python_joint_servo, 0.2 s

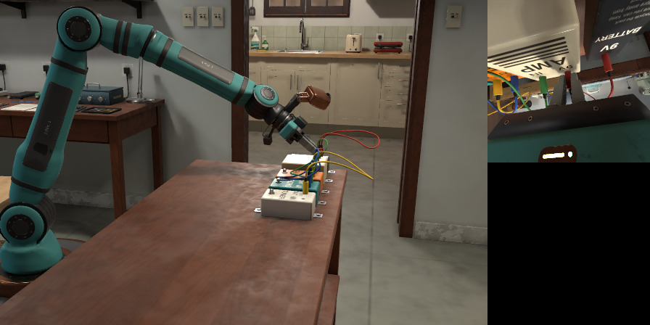R joints -42 16 102 -48 21 60, 753 539 82, 71 28 -64, -37 93 0, 10. Camera 1442 -791 452, -56 78 -26, 81 59 0
arm.servo_j([-0.730, 0.272, 1.775, -0.845, 0.364, 1.042])
arm.gripper.move(0.010)

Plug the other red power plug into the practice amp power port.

arm.servo_j([-0.729, 0.272, 1.773, -0.837, 0.367, 1.033])
arm.gripper.move(0.005)
